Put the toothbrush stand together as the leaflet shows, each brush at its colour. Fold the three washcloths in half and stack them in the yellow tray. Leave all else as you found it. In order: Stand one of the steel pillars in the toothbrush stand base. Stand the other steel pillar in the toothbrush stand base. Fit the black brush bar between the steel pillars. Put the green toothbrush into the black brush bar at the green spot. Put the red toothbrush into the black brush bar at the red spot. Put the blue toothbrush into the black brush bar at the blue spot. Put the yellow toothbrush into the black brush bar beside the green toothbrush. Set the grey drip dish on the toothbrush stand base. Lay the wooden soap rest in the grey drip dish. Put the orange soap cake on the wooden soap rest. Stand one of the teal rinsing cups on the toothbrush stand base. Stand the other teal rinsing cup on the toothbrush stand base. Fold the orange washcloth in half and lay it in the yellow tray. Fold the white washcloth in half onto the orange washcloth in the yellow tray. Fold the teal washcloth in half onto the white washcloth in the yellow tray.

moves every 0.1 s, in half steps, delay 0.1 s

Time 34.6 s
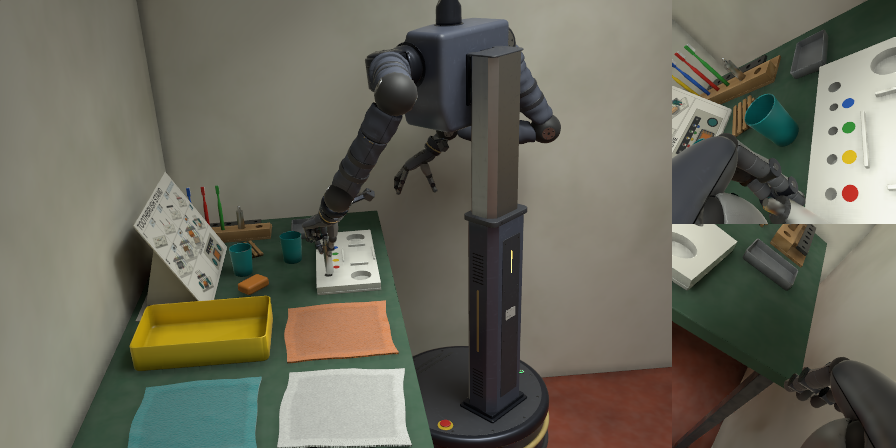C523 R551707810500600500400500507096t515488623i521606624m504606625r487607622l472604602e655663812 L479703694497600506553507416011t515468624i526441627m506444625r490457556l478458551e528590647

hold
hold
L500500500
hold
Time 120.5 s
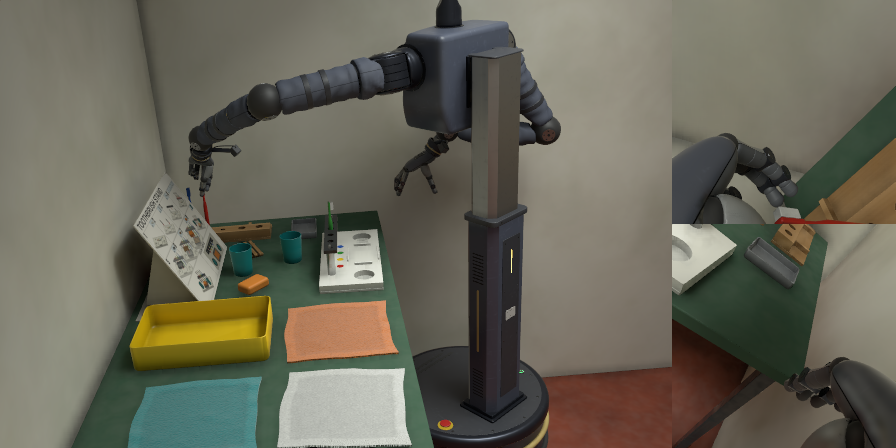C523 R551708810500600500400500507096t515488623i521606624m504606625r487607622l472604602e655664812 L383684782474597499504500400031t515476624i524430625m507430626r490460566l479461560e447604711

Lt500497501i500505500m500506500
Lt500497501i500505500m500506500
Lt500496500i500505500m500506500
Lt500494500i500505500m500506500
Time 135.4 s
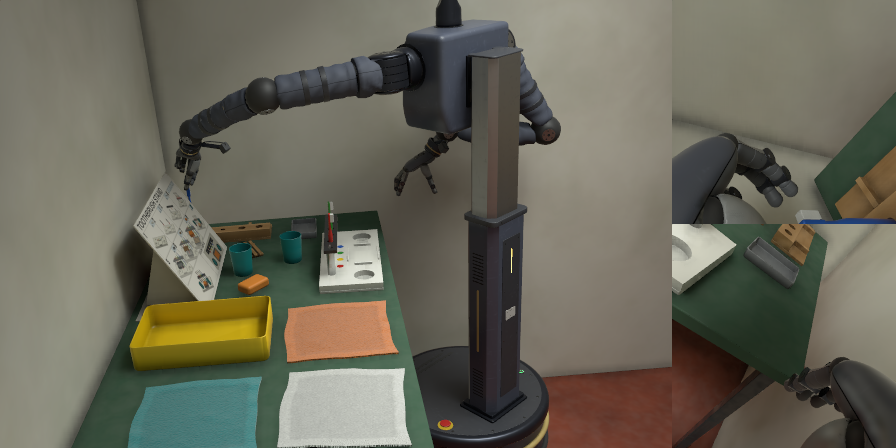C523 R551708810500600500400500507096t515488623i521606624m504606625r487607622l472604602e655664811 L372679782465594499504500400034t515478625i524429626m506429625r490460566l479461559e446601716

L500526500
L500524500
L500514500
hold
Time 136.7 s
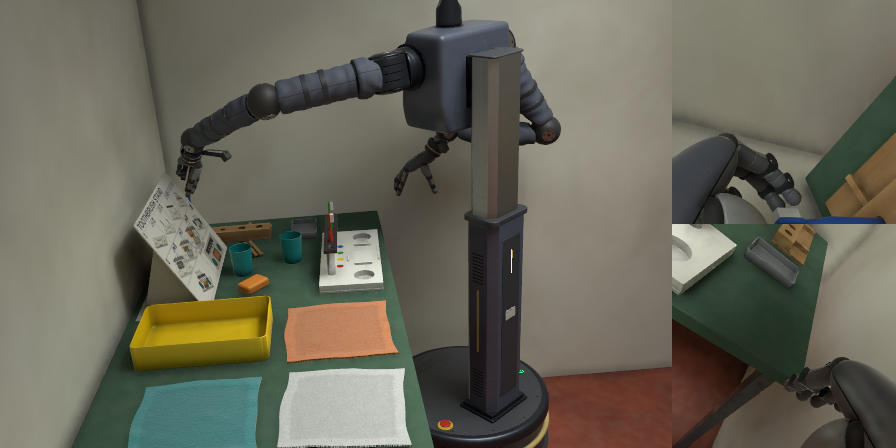C523 R551708810500600500400500507096t515488623i521606624m504606625r487607622l472604602e655664811 L372684782464593499504500400018t515470624i524439626m506436626r490460566l479461559e446605717

Lt500495500i500507500m500506500
Lt500495500i500506500m500506500
Lt500495500i500507500m500506500
Lt500497499i499502499m500502499
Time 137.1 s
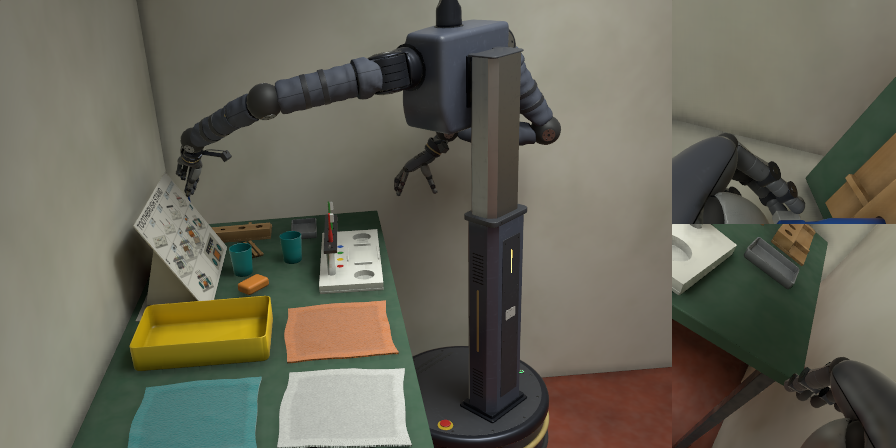C523 R551708810500600500400500507096t515488623i521606624m504606625r487607622l472604602e655664811 L372684782464593499504500400008t515467625i524446626m506442627r490460566l479461559e446605717

Lt500493497i499503498m500504497r500500497l500500498
Li499502498
Lt500491498i500501499m500507498r500500497l501500497
Li501499500m500506498r500500497
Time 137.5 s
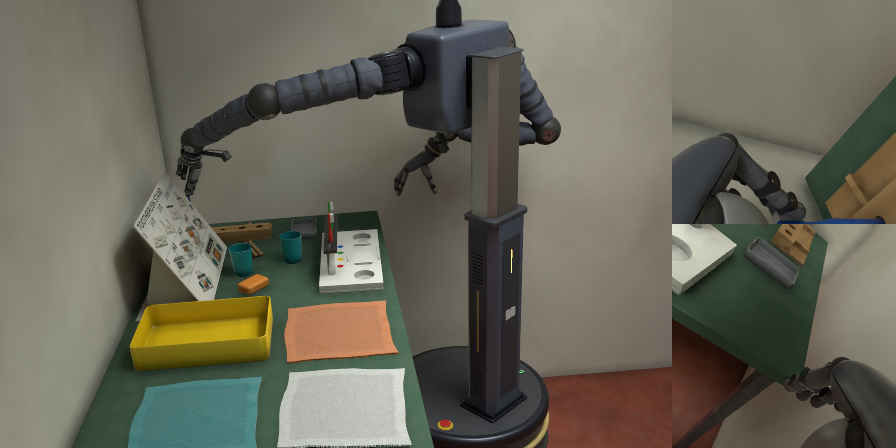C523 R551708810500600500400500507096t515488623i521606624m504606625r487607622l472604602e655664811 L372684782464593499504500400005t515466624i523451625m506442626r490460563l479461557e446605717

Lt500492498l500500498
Lt500492498i501498500r500499498l500499498
hold
L500498500
L500486500
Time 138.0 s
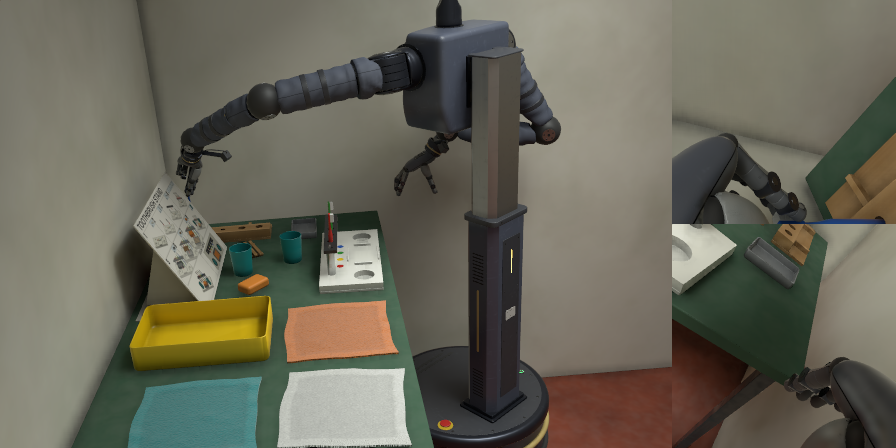C523 R551708810500600500400500507096t515488623i521606624m504606625r487607622l472604602e655664811 L372684782464593499504500400004t515466625i523452625m506443626r490460560l479460554e446605717

L500476500
L501472498
L501472498
L500472500
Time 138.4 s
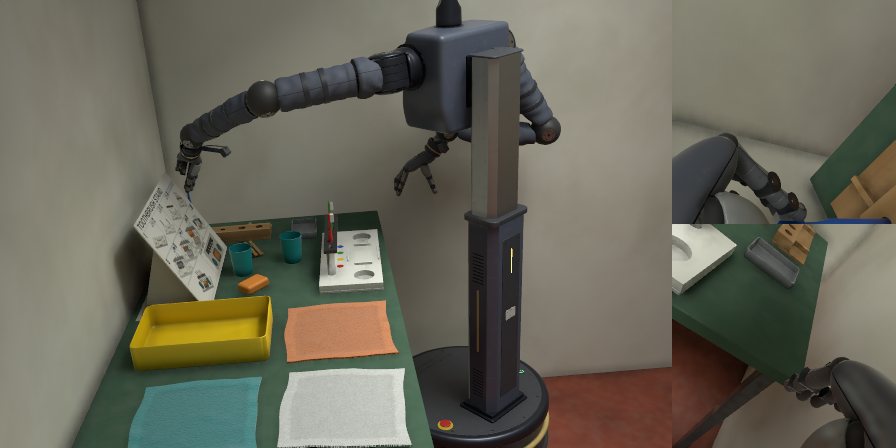C523 R551708810500600500400500507096t515488623i521606624m504606625r487607622l472604602e655664811 L372679781464593499504500400004t515466625i523452625m506443626r490459560l479460554e446601715

L502468501
L514458500500506500500
L524448500500510500500
L529444501500512500500e506468467
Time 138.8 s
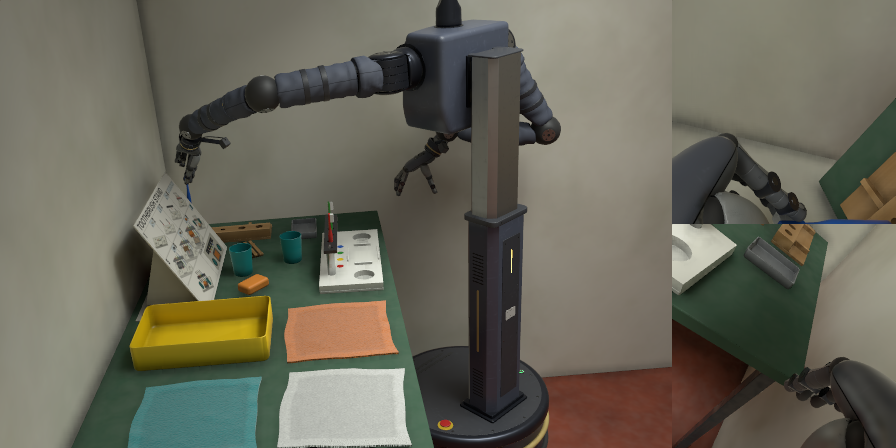C523 R551708810500600500400500507096t515488623i521606624m504606625r487607622l472604602e655664811 L374671782464593500501500400004t515466625i523452625m506443626r490459560l479460554e447597711

L534446497500514500500e509470467
L552462485500522500500
L567476474500528500500
L574482469500532500500
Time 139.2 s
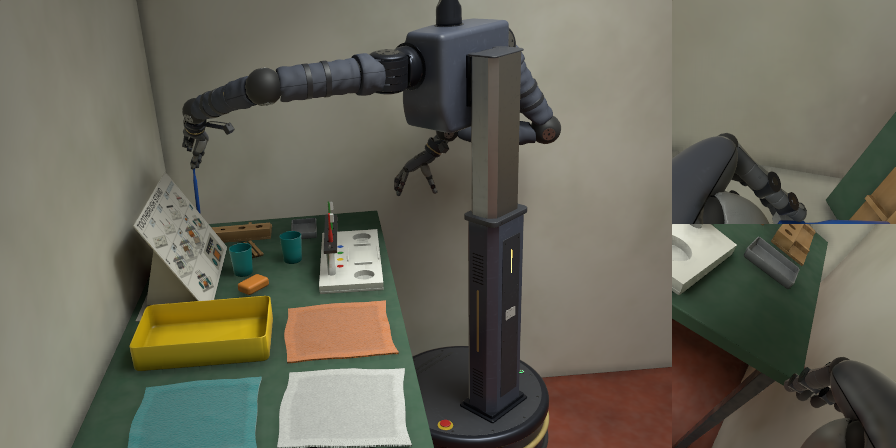C523 R551708810500600500400500507096t515488623i521606624m504606625r487607622l472604602e655663811 L382662781464593504490500400004t515466625i523452625m506443626r490459560l479460554e449593704

L575482467500532497500t500490498m500507497r500499499
L574482469500532497500t500490497r500499498l500500499
L574482472500532500500t500489497
L575482470500534500500r500499498l500499499
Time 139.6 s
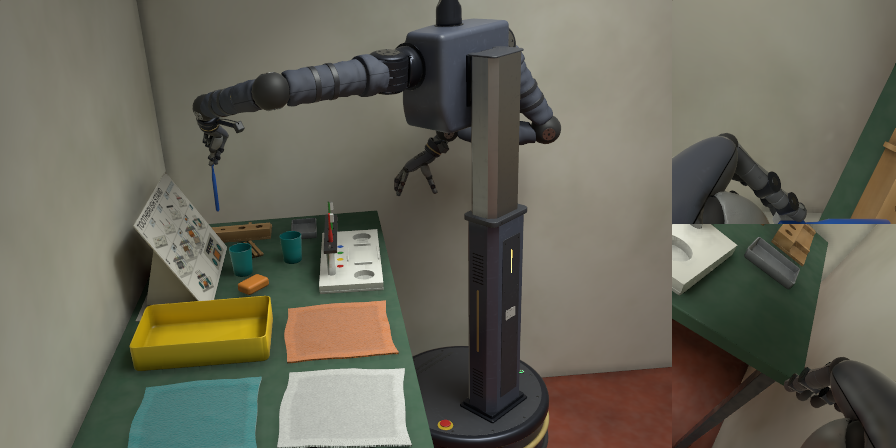C523 R551708810500600500400500507096t515488623i521606624m504606625r487607622l472604602e655664811 L400658773466593513464500407004t515466625i523452625m507443626r490459559l478459554e456593687

L575482470501534498500l500499499
L574482469500532497500m499508496
L574484469500532497500
L572492471498530499500e529514462
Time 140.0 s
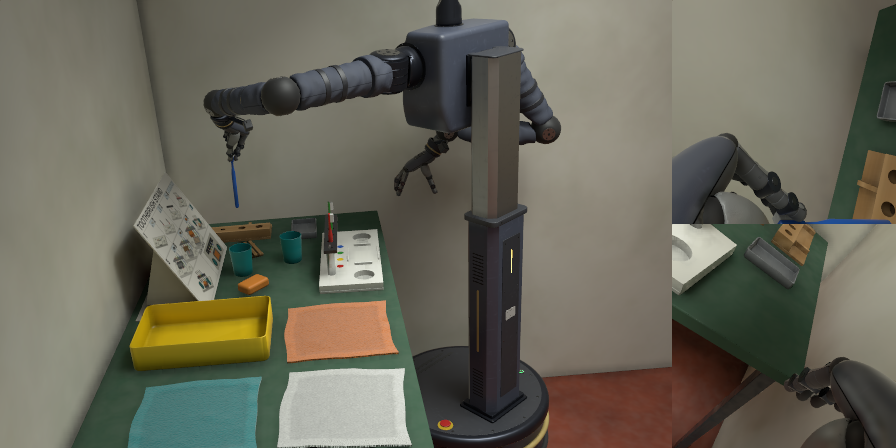C523 R551708810500600500400500507096t515488623i521606624m504606625r487607622l472604602e655664811 L416654767470593520443500418004t515466625i523452625m506443626r490458558l478459553e463594678

L572500471500528500500e532516466
L571502469501528498500e533514467
L571500469500526497500e531512470
L571502469498526499500t500490497m500507497e530512472
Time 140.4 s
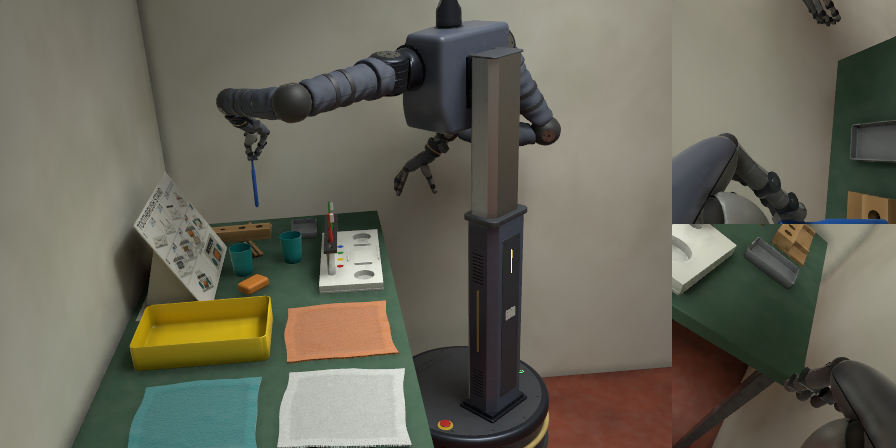C523 R551708810500600500400500507096t515488623i521606624m504606625r487607622l472604602e655665811 L430653762474593526428500430004t515466625i523452625m506443626r490458558l478459553e468597672

L570502471498526499500t499491497m500506497e532514472
L570502471500526497500t499490497m499507497e531512473
L570500471501526498500t500491497m499506497r500500501
L569502468500528500500t500492498l501501501
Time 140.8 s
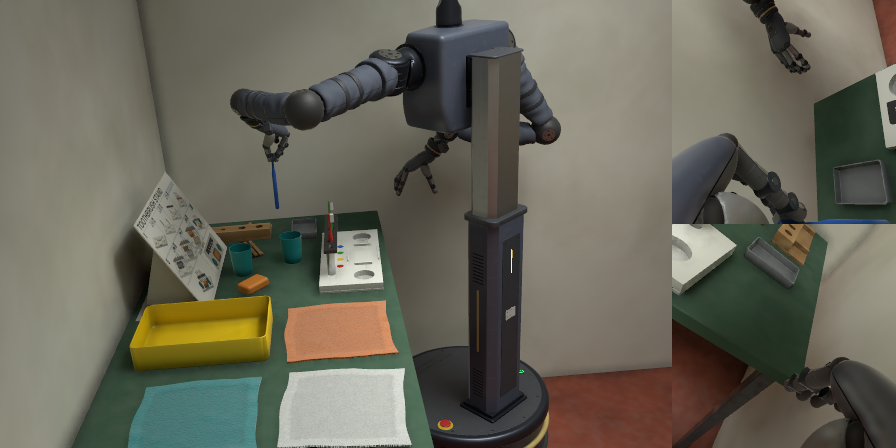C523 R551708810500600500400500507096t515488623i521606624m504606625r487607622l472604602e655664811 L448654755481593531415500447004t515466625i523452625m506443626r490458558l478459553e477600664

L569502468500528500500
L570502471498526499500t500491497m500507497
L570502471498526499500
L570502471498526499500
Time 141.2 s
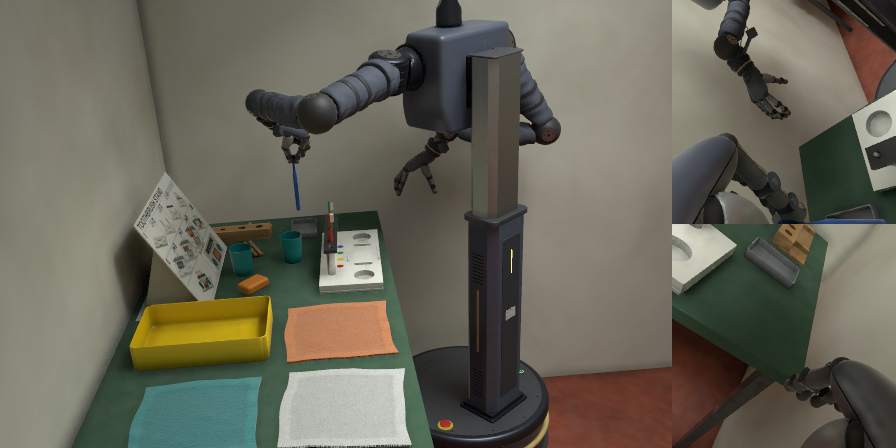C523 R551708810500600500400500507096t515488623i521606624m504606625r487607622l472604602e655664811 L463654748487593534406500466004t515466625i523452625m506443626r490458559l479459553e485601659

L566502473501526498500e533510482
L551504477500522497500
L534506483498520499500
L526508487497520500500t499492498m500506497r500500501
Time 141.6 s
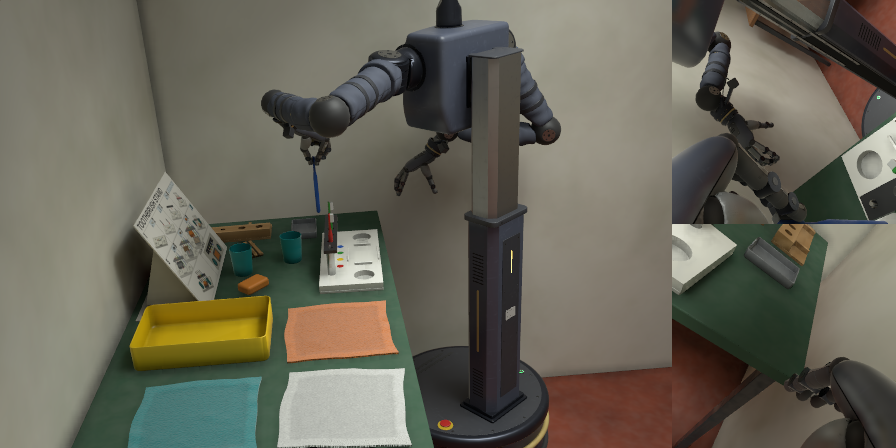C523 R551708810500600500400500507096t515488623i521606624m504606625r487607622l472604602e655664811 L475655743493593535402500481004t515466624i523452625m506443626r490458559l479459553e489603656

L524508487498518499500
L525506486498518499500
L524506487498516499500
L515504493498510499500
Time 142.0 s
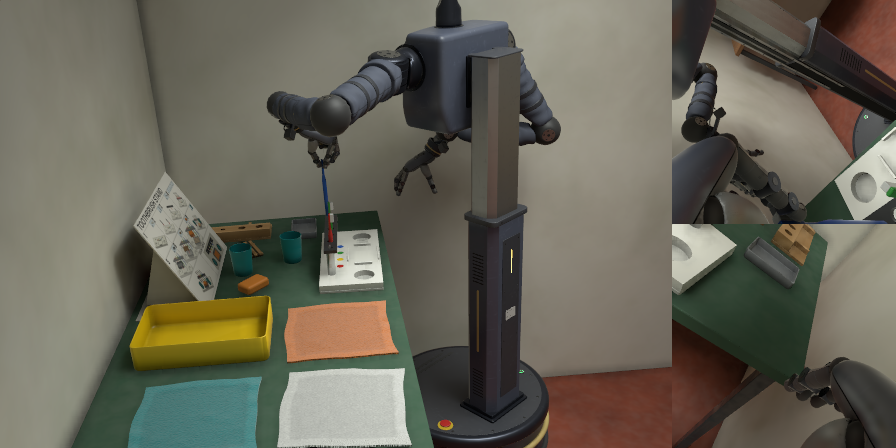C523 R551708810500600500400500507096t515488623i521606624m504606625r487607622l472604602e655664811 L481656740498594535400500495004t515466625i523452625m507443626r490458560l479460554e490602656

hold
hold
hold
L500500500499504502500
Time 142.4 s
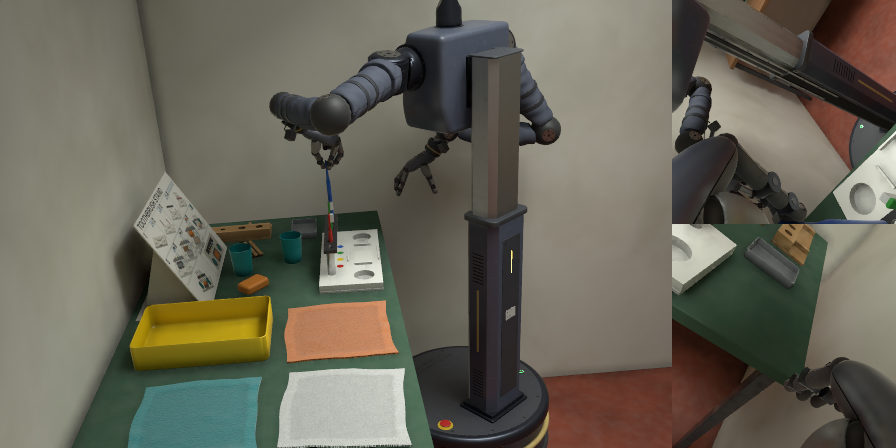C523 R551708810500600500400500507096t515488623i521606624m504606625r487607622l472604602e655664811 L483657739500594534400501500004t515466625i523452625m507443626r490458560l479460554e490601656

L501502498498506503500
L500504497498508503500
L498504499499508502500
L500502500499508502500
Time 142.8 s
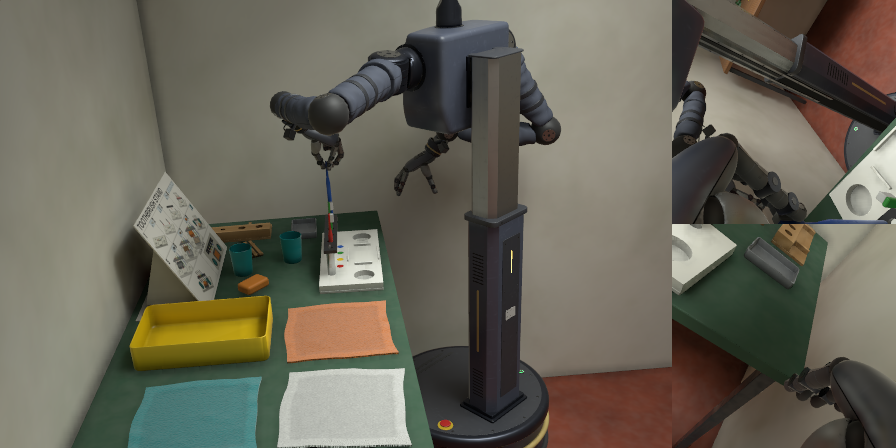C523 R551708810500600500400500507096t515488623i521606624m504606625r487607622l472604602e655664811 L483658739500594533400499504004t515466625i523452625m507443626r490458560l479460554e489601657

L500504500498508503500
L501512498
L501520498
L500522500500500500500
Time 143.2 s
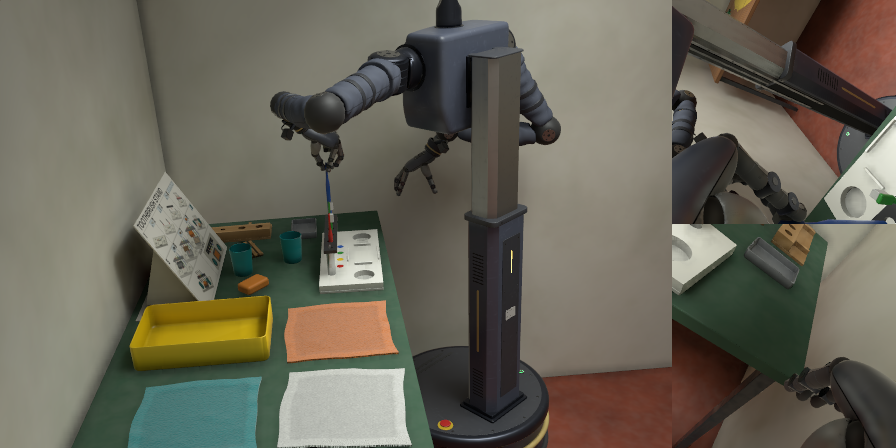C523 R551708810500600500400500507096t515488623i521606624m504606625r487607622l472604602e655664811 L483660738500595532400497509004t515466625i523452625m507443626r490458560l479460554e486600658

L500522500e496502502
L500526500e495502504
L500532500e493504507
L500534500
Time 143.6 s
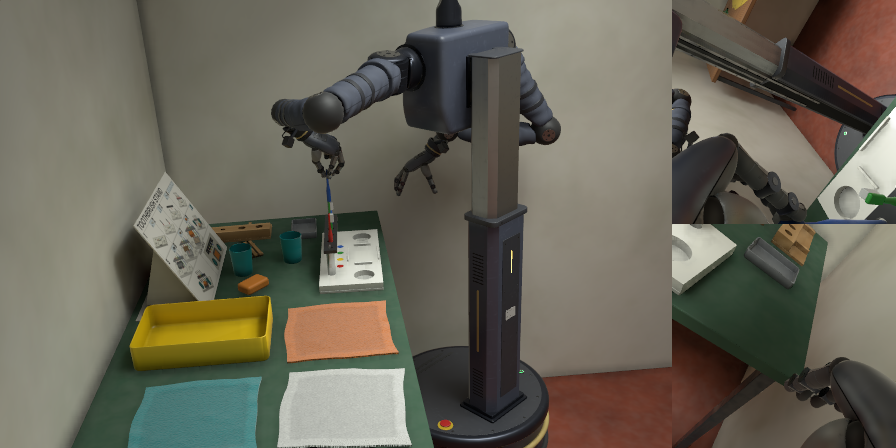C523 R551708810500600500400500507096t515488623i521606624m504606625r487607622l472604602e655664811 L483665738501595532400498509004t515466625i523452625m507443626r490458560l479460554e485601659

L498532499
L498532499
L500534500
L500534500
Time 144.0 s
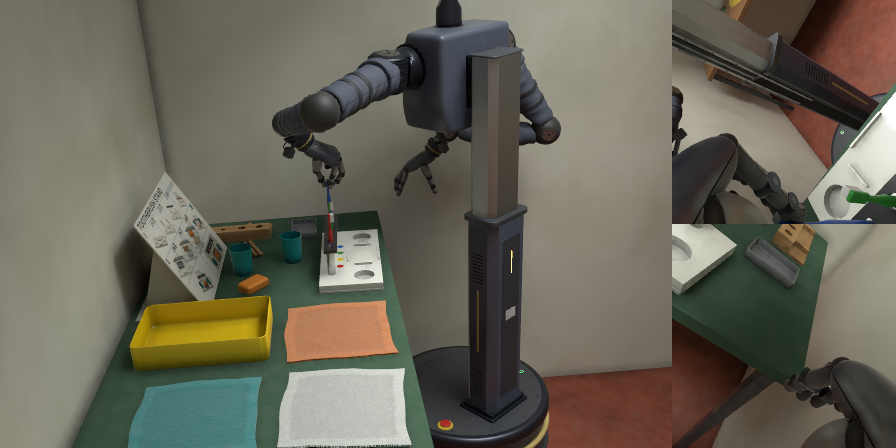C523 R551708810500600500400500507096t515488623i521606624m504606625r487607622l472604602e655664811 L483672738501595532400497509004t515466625i523452625m507443626r490458560l479460554e483600660

L500530500
L500518500
hold
hold
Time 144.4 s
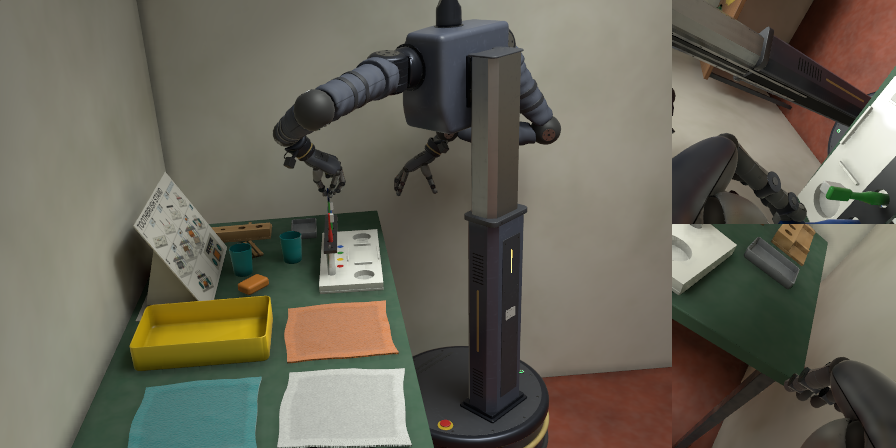C523 R551708810500600500400500507096t515488623i521606624m504606625r487607622l472604602e655664811 L483678738501595532400497509004t515466625i523452625m507443626r490458560l479460554e481599661

hold
L500506500
L500514500
L500516500
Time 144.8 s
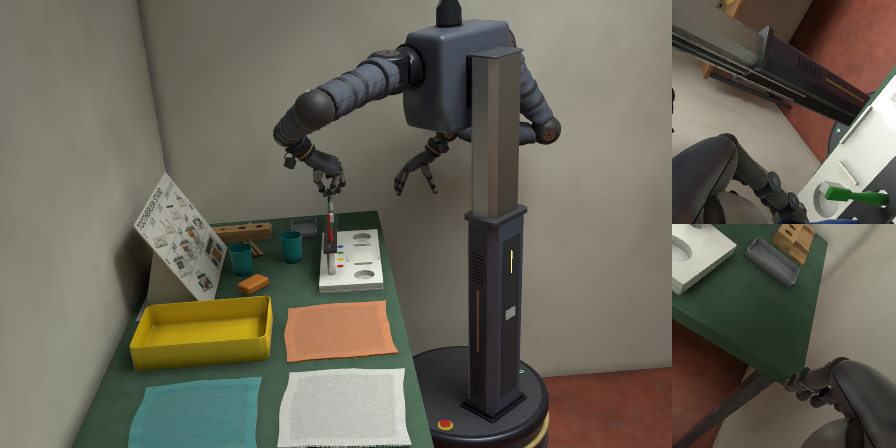C523 R551708810500600500400500507096t515488623i521606624m504606625r487607622l472604602e655664811 L483678738500595532400497509004t515466625i523452625m507443626r490458560l479460554e480599662

L500516500e485490511
L500516500e482484512
L500514500
L500508500
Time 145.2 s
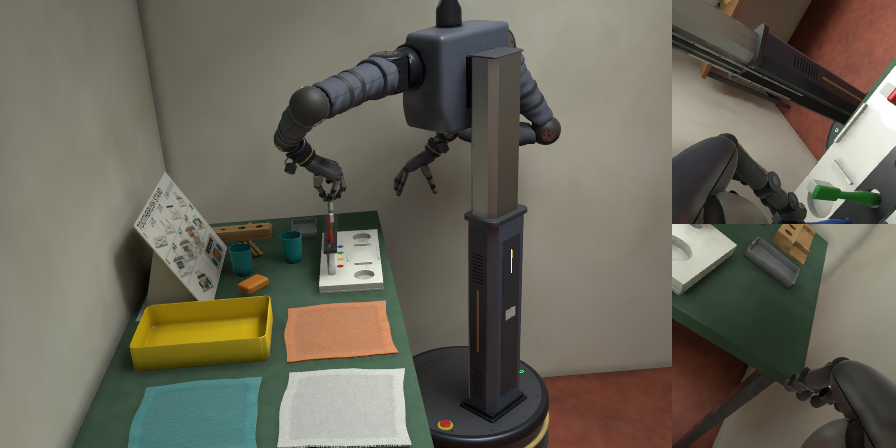C523 R551708810500600500400500507096t515488623i521606624m504606625r487607622l472604602e655665811 L483683738501595532400497509004t515466625i523452625m507443626r490458560l479460554e477597664

hold
hold
L500500500
Lt500493499i501497501m499504499
Lt500498499i500499500m500501499
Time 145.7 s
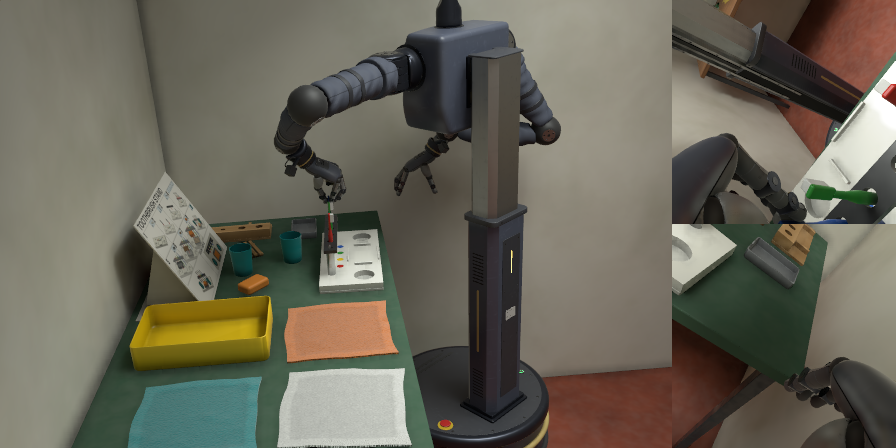C523 R551708810500600500400500507096t515488623i521606624m504606625r487607622l472604602e655665811 L483683738500595532400497509004t515466625i523452625m507443626r490458560l479460554e477597664

Lt500501500m500499500
Lt500503499i500498500m500498499
Lt500503500i501495501m500497500
Lt500504500i501493501m500496500
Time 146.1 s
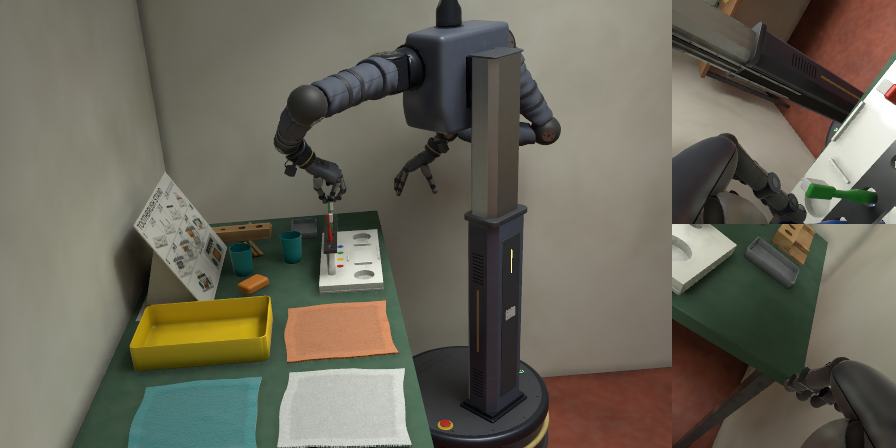C523 R551708810500600500400500507096t515488623i521606624m504606625r487607622l472604602e655665811 L483683738500595532400497509006t515468625i523453624m506441626r490458560l479460554e477597664

Lt500510500i501480502m500489500r500500502l500500502
Li501482501r500500503l500500503
Lt500505500i500483500l500500503
Li500490499r499500502
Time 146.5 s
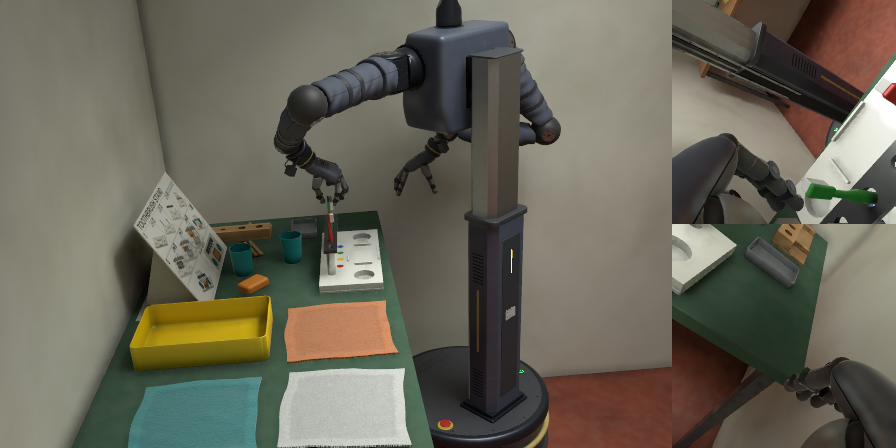C523 R551708810500600500400500507096t515488623i521606624m504606625r487607622l472604602e655665811 L483683738500595532400497509029t515478625i523437626m506430626r490458562l479460556e477597664

Lr499500502l500500502
hold
hold
Lr500501501l500501501
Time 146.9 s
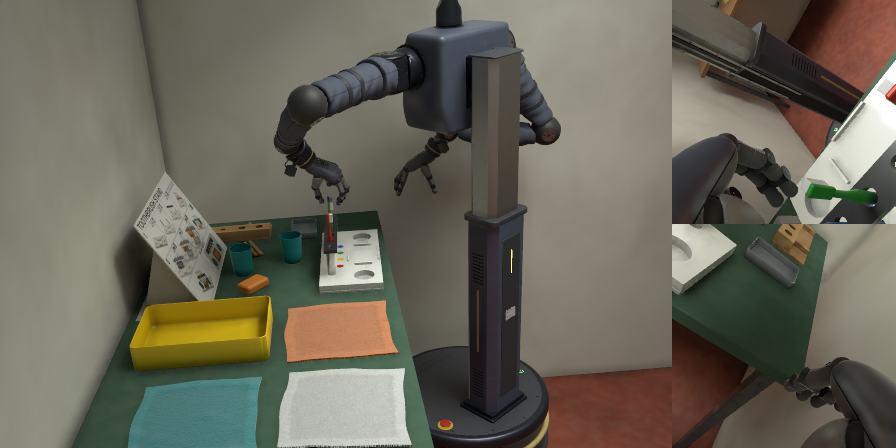C523 R551708810500600500400500507096t515488623i521606624m504606625r487607622l472604602e655665811 L483683738500595532400497509034t515478625i523429626m506429626r490458564l478460558e477597664

hold
hold
L500480500r500501501l501500501
L500462500
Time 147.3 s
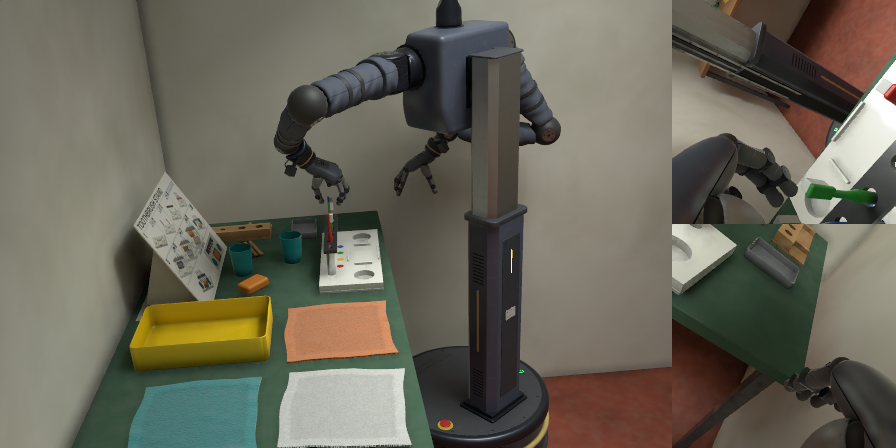C523 R551708810500600500400500507096t515488623i521606624m504606625r487607622l472604602e655665811 L483683738501595532400497509034t515478625i523429626m506429626r490459565l478461559e478597663

L502454501
L496456502
L473470510500488500500
L446484521501476498500
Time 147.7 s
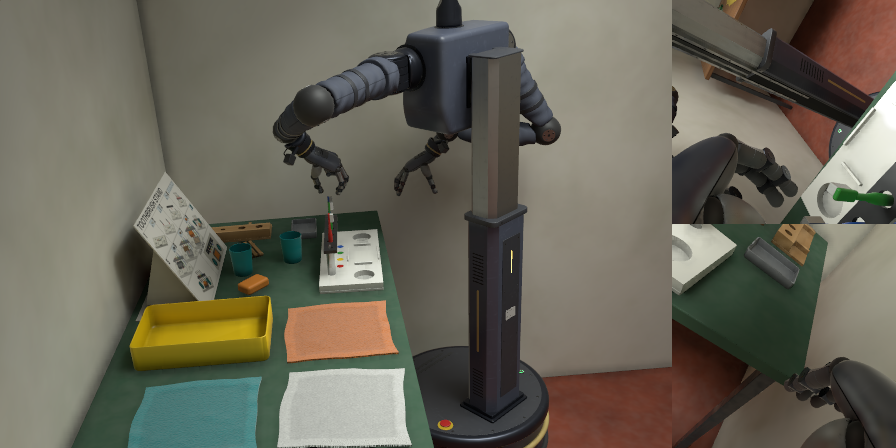C523 R551708810500600500400500507096t515488623i521606624m504606625r487607622l472604602e655665811 L482673739500595532400497508034t515478625i523429626m506429626r490460566l479461560e481597661

L434490524501470498500
L431492525501470498500
L434492524501470498500
L437490524503470500500e486506512
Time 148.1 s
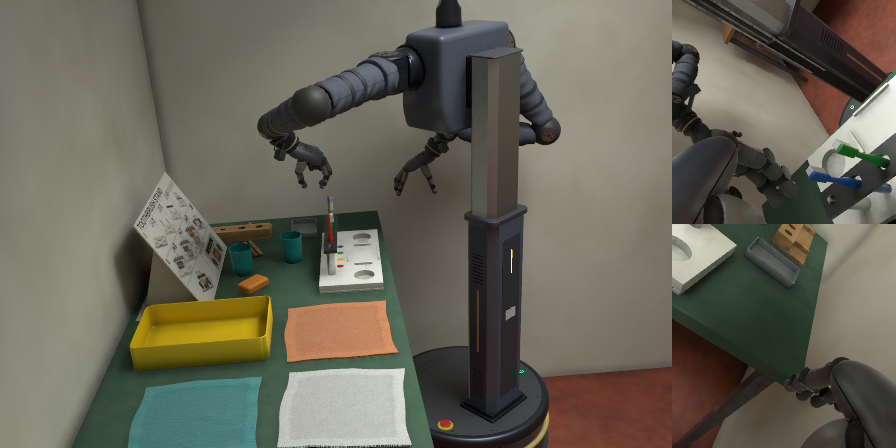C523 R551708810500600500400500507096t515488623i521606624m504606625r487607622l472604602e655665811 L467671744495595532401499486034t515478625i523429626m506429626r490460566l479461560e477597664

L437490524502470501500e487506511
L437490524500470500500e482502514
L435492525501470498500e482500514
L433492526503470500500
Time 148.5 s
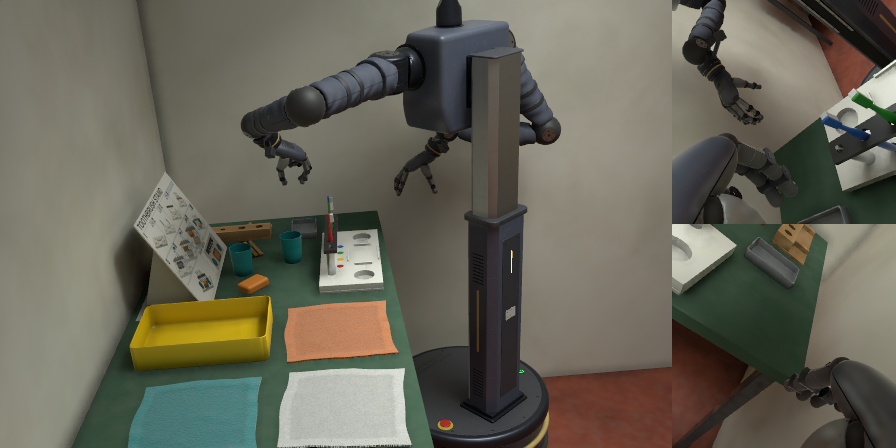C523 R551708810500600500400500507096t515488623i521606624m504606625r487607622l472604602e655665811 L453669749488595530407500464034t515478625i523429626m506429626r490460566l479461560e473598667

L427496527503470502500
L422500530502468504500
L418502532503468507500
L418502532504468505500
